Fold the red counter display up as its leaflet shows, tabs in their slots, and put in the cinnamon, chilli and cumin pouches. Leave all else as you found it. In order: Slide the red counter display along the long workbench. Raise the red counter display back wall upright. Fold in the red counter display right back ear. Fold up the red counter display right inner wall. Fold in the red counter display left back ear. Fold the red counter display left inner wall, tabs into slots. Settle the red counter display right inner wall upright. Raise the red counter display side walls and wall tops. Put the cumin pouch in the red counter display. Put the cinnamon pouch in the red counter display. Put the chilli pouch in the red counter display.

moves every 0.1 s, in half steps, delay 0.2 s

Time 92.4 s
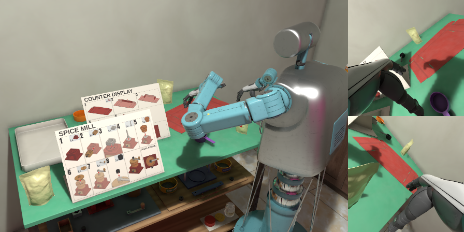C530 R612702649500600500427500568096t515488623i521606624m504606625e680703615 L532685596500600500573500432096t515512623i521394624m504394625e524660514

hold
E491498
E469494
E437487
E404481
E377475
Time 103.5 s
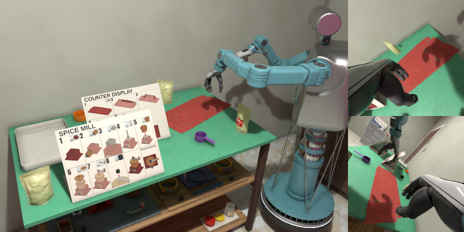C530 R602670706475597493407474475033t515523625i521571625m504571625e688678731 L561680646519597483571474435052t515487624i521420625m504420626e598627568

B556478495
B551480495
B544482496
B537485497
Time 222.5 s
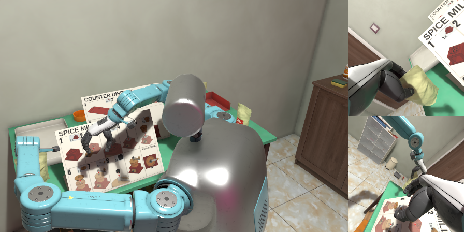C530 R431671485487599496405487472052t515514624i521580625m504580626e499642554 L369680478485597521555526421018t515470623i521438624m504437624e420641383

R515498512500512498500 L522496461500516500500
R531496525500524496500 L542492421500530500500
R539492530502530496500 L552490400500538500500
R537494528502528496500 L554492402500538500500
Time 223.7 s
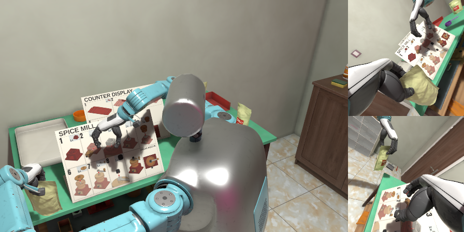C530 R439670491489599500401489493052t515514624i521580625m504580626e503640557 L393677436499596526503526404018t515470623i521438624m504437624e434648344

hold
hold
Lt504475491
hold
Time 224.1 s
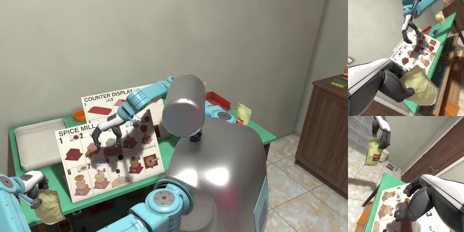C530 R439670491489599500401489493052t515514624i521580625m504580626e503640557 L397676428502596526493526404018t515470623i521438624m504437624e437649340

L502500500 B500499500
B497496499
B493490496
B488482494
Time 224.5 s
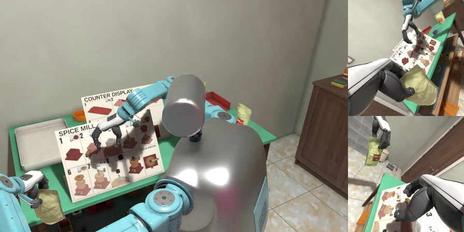C530 R439670491489599500401489493052t515514624i521580625m504580626e503640557 L397676428502597526493526404018t516470623i521438624m504437624e437649341

L502496502 B483474492
B479468489
B475462487
B471457486
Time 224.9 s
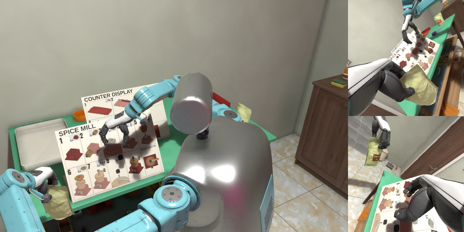C530 R447670497490599500401490495052t515514624i521580625m504580626e512639561 L404676435503597526492526404018t516470623i521438624m504437624e443649346

B467452484
B465449482
B463446482
B462444481
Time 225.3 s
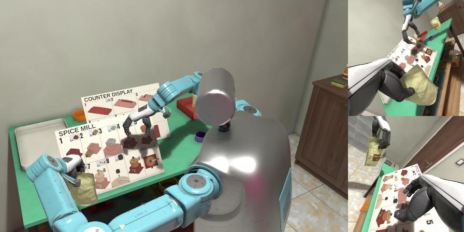C530 R469670512489599500401489499052t515514624i521580625m504580626e537639574 L424676452504597526487526404018t516470623i521438624m504437624e459649362

B461442481
B461442481
B461444481
B463446481
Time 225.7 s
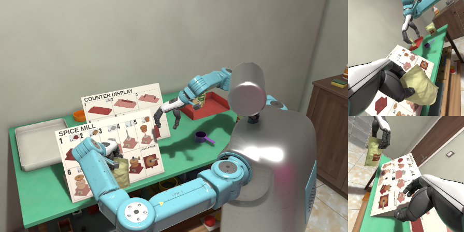C530 R500670531489599501401489505052t515514624i521580625m504580626e571640588 L451676473505597526482526405018t516470623i521438624m504437624e481649381

B465448482
B468452484
B471457486
B474462487
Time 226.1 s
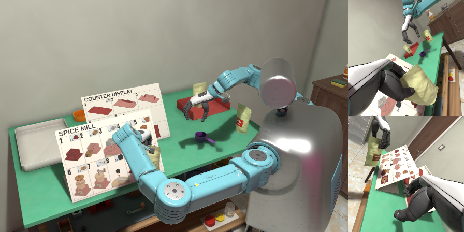C530 R531670547489599501401489511052t515514624i521580625m504580626e606640600 L479676492507597525477526406018t516470623i521438624m504437624e503649399

B478468489
B483474491
B488481494
B493489496
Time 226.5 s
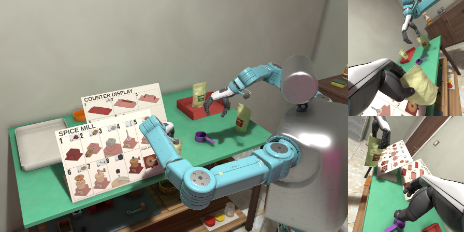C530 R554670558489599502402489515052t515514624i521580625m504580626e630640608 L500676505508597525473526407018t516470623i521438624m504437624e520649410

B498495497
B505493491
B513484479
B521471465
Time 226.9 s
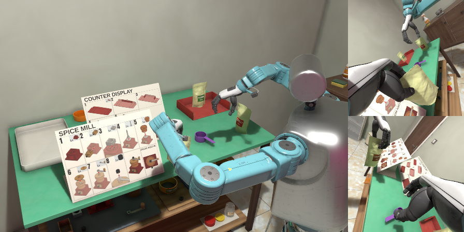C530 R561670561489599502402489516052t515514624i521580625m504580626e638640610 L506676509508597525471526408018t516470623i521438624m504437624e525649415

B528461453
B532454444
B534451440
B534451440
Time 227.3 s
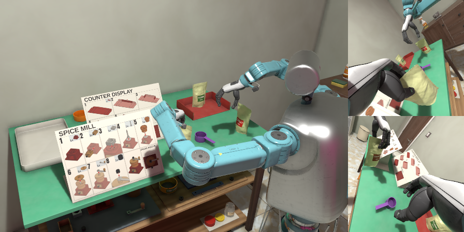C530 R570670583490599503404489525052t515514624i521580625m504580626e652639624 L510676536511596524463526411018t516470623i521438624m504437624e520649441

B532455444
B528461451
Lt502475491i499517493 B522469462
B515480475
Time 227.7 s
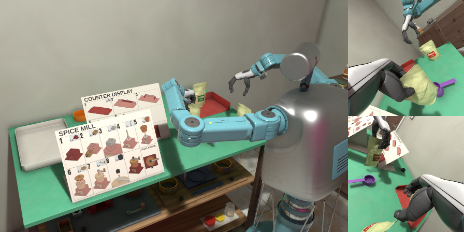C530 R593670621490599505410489542052t515514624i521580625m504580626e680640647 L526676587515597521447526419018t516470623i521438624m504437624e518649490

B507492489
hold
hold
hold
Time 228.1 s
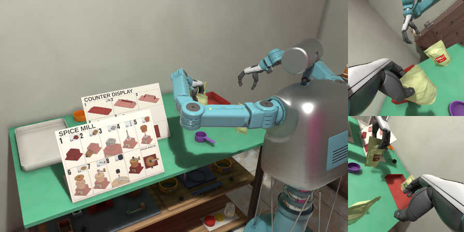C530 R606670638491599505414489549052t515514624i521580625m504580626e695640656 L536676609516597520441526424018t516470624i521438624m504437624e520649513

hold
hold
hold
hold
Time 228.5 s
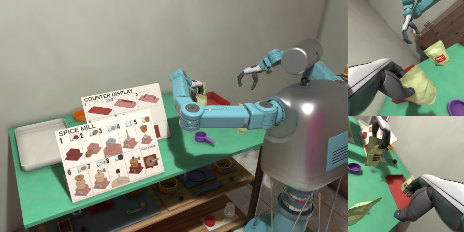C530 R605670637491599506414489549052t515514624i521580625m504580626e694640656 L535676607516597520441526424018t516470624i521438624m504437624e520649512

R536506525501504502500 L507502543497476500500
R572512549501506502500 L512504586496450501500
R592514564501508502500 L521504610496440501500
R591514563500508503500 L521502610498438501500
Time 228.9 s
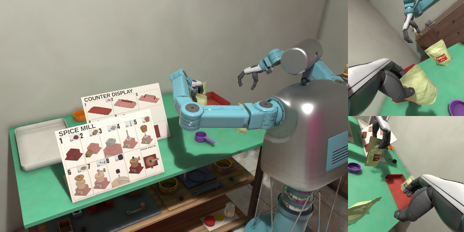C530 R607670638491599506414489550052t515514624i521580625m504580626e697640656 L535676610515597521446526420018t516470624i521438624m504437624e520649514

R585514559503508503500 L517504608498438501500
R587516561501506502500e608516468 L518502610498438501500e514464598
R589514561501506502500e605512460 L518502612498438501500
R591512563501508502500e600512454 L518500612500436503500
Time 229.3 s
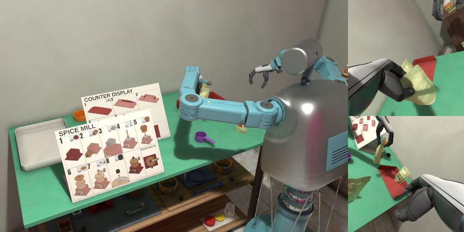C530 R626673651489599508417486555052t515514624i521580625m504580626e720646654 L539678633505598521484522404017t516470624i521438624m504437624e520645529

R588514562503508503500e590514449 L517504611497436503500
R588516562501508502500e580512446 L516510607497440503500
R589514561501508502500e575508443 L514536582500454503500
R583512556501508502500e560504447 L509564552500470503500
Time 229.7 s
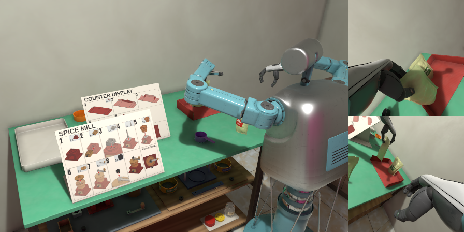C530 R644676664488599510420484559052t515514624i521580625m504580626e741649644 L542678655496598519527519406017t516470624i521438624m504437624e528639553

R551508536501506502500 L501582523501484502500
R519502513 L499578508t501475490m500507497
L498564501
L500544500
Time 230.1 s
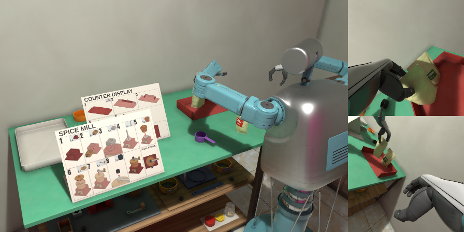C530 R660678675487598511424483562052t515514624i521580625m504580626e753650634 L544689667491598516549518415017t516470624i521438624m504437624e537642569

L500522500
L502508499
hold
hold
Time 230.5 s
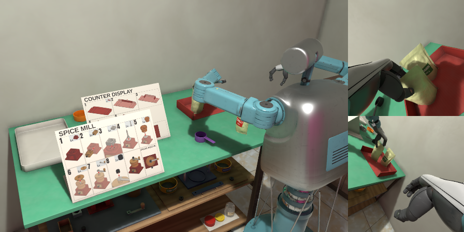C530 R660678675487598511424483563052t515514624i521580625m504580626e754650634 L544699668491598517549519415017t515470623i521438624m504437624e537648569

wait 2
L497506503t501487496i500509497m500504498
L495506507t500501500i500501500m500501500
L496504508i500499500m500499500
L496504508t500501500i500499500m500499500
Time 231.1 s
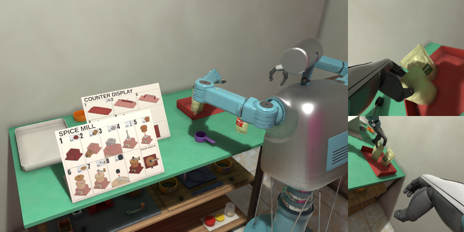C530 R660678675487599511424483563052t515514624i521580625m504580626e753650634 L543699668491598517549519415018t515470623i521438624m504437624e537648569

L495502507t500501500i500498500m500498500
L495502507t500502500i500498500m500498500
L497500505t500510500i500491500m500491500
L500494503t501517500i500483500m500484500
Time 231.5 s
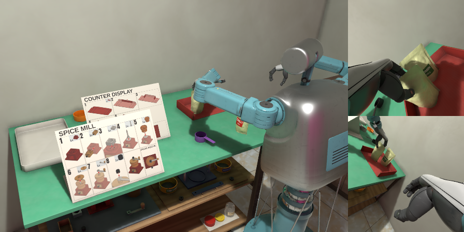C530 R660678675487599511424483563052t515514624i521580625m504580626e753650634 L543699670491598517549519415023t515472624i521435625m504434624e538648570

L500460500t501515500i500485500m500488500
L500424497t500507500i500493500e499458496
R500500500 L510406487500504500500t500501501m501499501e495446488
L524410472500512500500
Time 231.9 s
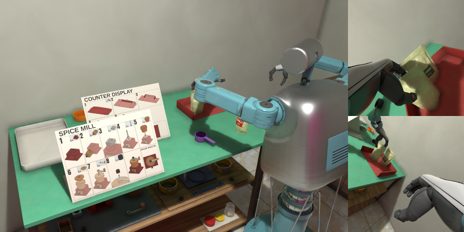C530 R660678675487599511424483563052t515514624i521580625m504580626e753650634 L542696670491598517549519415051t515486624i521420625m504421625e539647571

L543432454500530500500
L561458439502546499500
L572476433502556499500
L576482432502560499500e467496442
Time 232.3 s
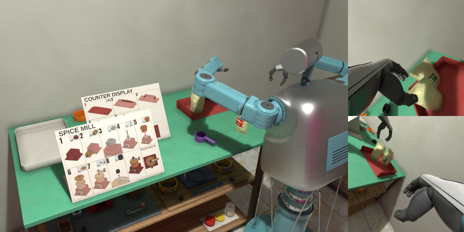C530 R660678675487598511424483563052t515514624i521580625m504580626e753650634 L547679665492598518540520411053t515487625i521419625m504420626e535638565

L577486433502562499500e473496445
L576492432503562497500
L576498432503562497500
L576502432500562497500
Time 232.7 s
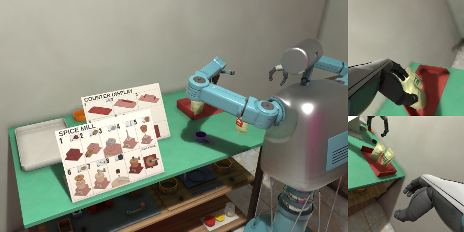C530 R660678675487598511424483563052t515514624i521580625m504580626e753650634 L563674651500598521501521402052t515487625i521419625m504420626e528637553

L579508432500562497500
L577514433503562497500
L577520433503562497500
L576522435502562499500e497524500
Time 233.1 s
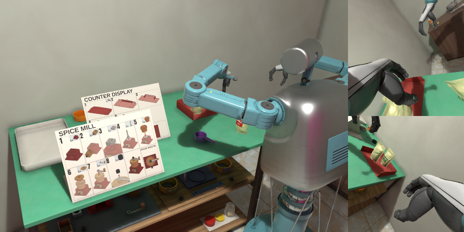C530 R660678675487598511424483563052t515514624i521580625m504580626e753650634 L579674637510597521459523412052t515487625i521419625m504420626e524640545

L577524436500562497500
L572522440500558497500
L546514462500536497500
L518506485
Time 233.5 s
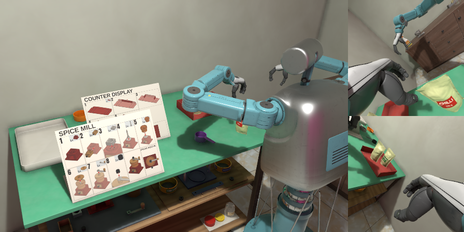C530 R660678675487598511424483563052t515514624i521580625m504580626e753650634 L595678623519597516426525438052t515487625i521419625m504420626e524646545

hold
L501502502500502500500
hold
hold
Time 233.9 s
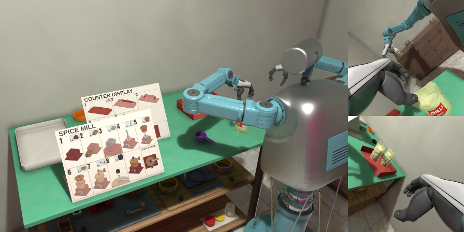C530 R660678675487599511424483563052t515514624i521580625m504580626e753650634 L601680617522597513417526450052t515487625i521419625m504420626e524649546

hold
hold
L501526502500502500500t500497500i500503501m500503500
L503552503500504500500t500495500i500505501m500506500
L501564502500504500500t500495500
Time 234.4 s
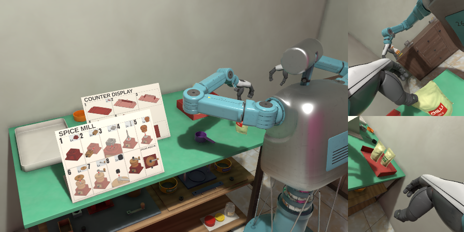C530 R660678675487599511424483563052t515514624i521580625m504580626e753650634 L601680618522597513417526451052t515487625i521419625m504420626e524649547

L500564500t500495500i500506500m500506500e500526497
L500564500t500495500i500507500m500506500e500524497
L500560500t500495500i500507500m500506500e502524499
L500538500t500495500i500507500m500506500
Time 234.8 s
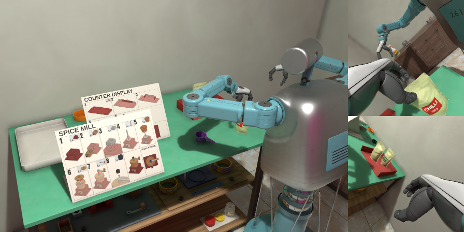C530 R660678675487599511424483563052t515514624i521580625m504580626e753650634 L601692618522597513416526453042t515482625i521425626m505426626e524655547

L500514500t500495500i500507500m500506500
Lt500501500i500507500m500506500
Lm500501499
Lt501486497i500508497m500503498
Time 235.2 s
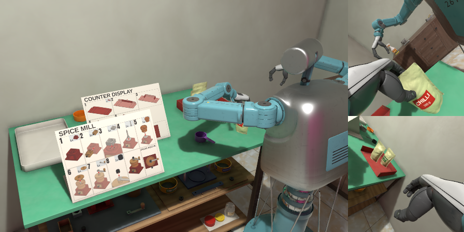C530 R660678675487599511424483563052t515514624i521580625m504580626e753650634 L601700618523597513416526453030t516478625i521433626m505432626e525658547

Lt502472492i500512495m500505497
Lt503464487i499518492m500510496
Lt503468489
Li499520492m500511496
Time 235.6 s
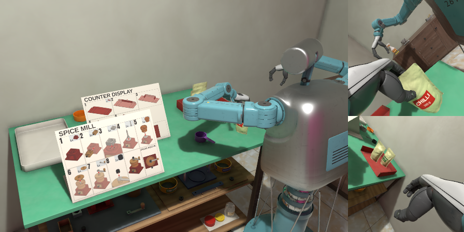C530 R660678675487599511424483563052t515514624i521580625m504580626e753650634 L601700618522597513416526453026t515476624i521436625m505435625e525658547

hold
Li499519493
L500494500
L500474500
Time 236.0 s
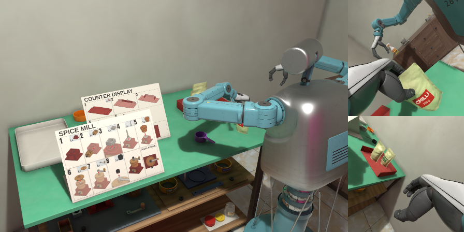C530 R660678675487599511424483563052t515514624i521580625m504580626e753650634 L601700618522597513416526453021t515473624i522438625m504436624e525658547

L500450500
L500436500
L500434500
L500434500
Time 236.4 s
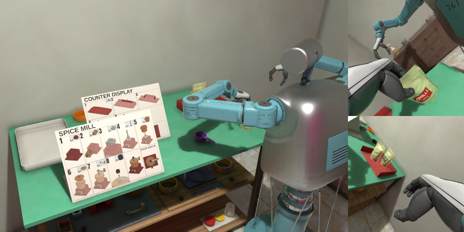C530 R660678675487599511424483563052t515514624i521580625m504580626e753650634 L601695618522597513416526453018t516471624i520439625m504438624e524656547

L500440500e501468504
L502462499
hold
L500498500
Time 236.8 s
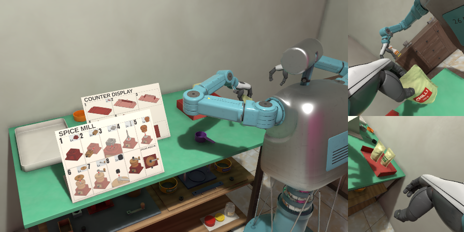C530 R660678675487599511424483563052t515514624i521580625m504580626e753650634 L601682618522597513416526453017t516471624i520439625m504438624e524650547

hold
hold
hold
hold
Lt501474490
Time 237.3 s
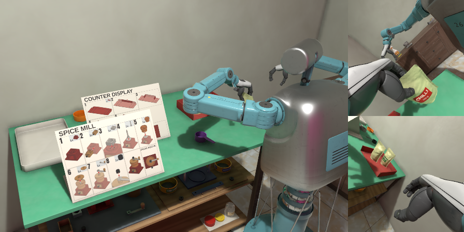C530 R660678675487599511424483563052t515514624i521580625m504580626e753650634 L601680618522597513416526453017t516471624i520439625m504438624e525649547

hold
hold
L482498535496476501500
L465496571493452501500
L459496588491442502500
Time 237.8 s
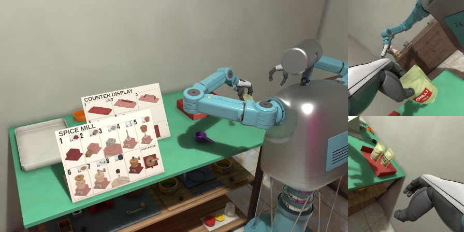C530 R660678675487599511424483563052t515514624i521580625m504580626e753650634 L601680618522597513416526451017t515471623i520439624m504438624e525649547

L462498589491440502500e518456532
L460496590493440504500
L460496590493440504500
L459498591493438504500
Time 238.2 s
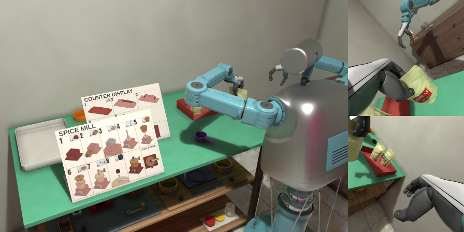C530 R660678675487599511424483563052t515514624i521580625m504580626e753650634 L593680636515598514443520420017t515471623i520439624m504438624e527643553

L459498591494438502500
L460496590494438502500
L460496590493440504500e558474564
L459496591493440504500
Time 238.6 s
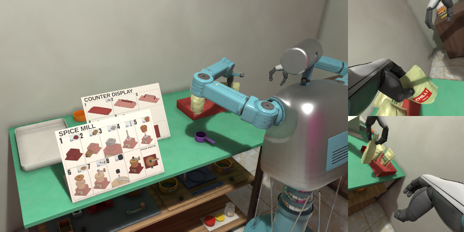C530 R660678675487599511424483563052t515514624i521580625m504580626e753650634 L584679655508599513481514403017t515471623i520439624m504438624e534637563

L459496591494440505500
L461500587494442505500
L464504582494446505500
L473526564495456504500
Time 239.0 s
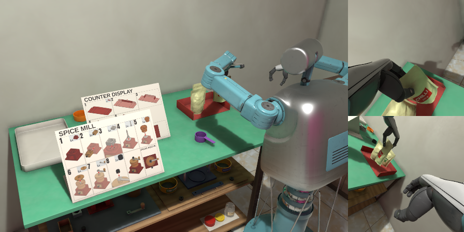C530 R660678675487599511424483563052t515514624i521580625m504580626e753650634 L575679673501600508523508403017t515471623i520439624m504438624e548633577

L482556544497468503500
L489578525498482501500
L495580509e509560514
L498566501e494556502
